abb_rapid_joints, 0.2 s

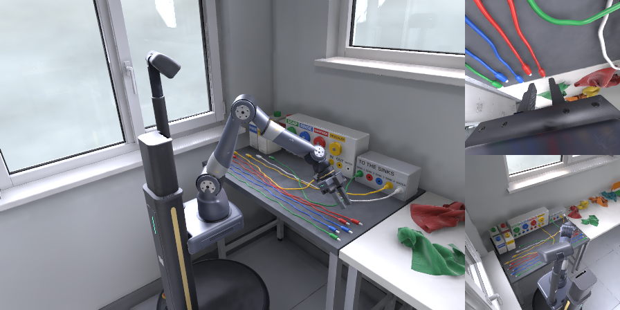R joints 46 32 89 -47 34 73, 385 -463 68, 7 -66 -74, 100 10 1, 28. Torso joints 369. Base. Camera -571 -1114 812, 51 75 -42, 81 -58 -6
MoveAbsJ [45.6,31.7,88.6,-47.4,33.9,73.1], vmax, fine, tool0;
g_MoveTo 27.9;
Set_torso [368.9];
Set_base [0.0,0.0,0.0];

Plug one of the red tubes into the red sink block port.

MoveAbsJ [45.7,31.9,88.4,-47.4,33.9,73.0], vmax, fine, tool0;
Set_base [0.1,0.0,0.0];
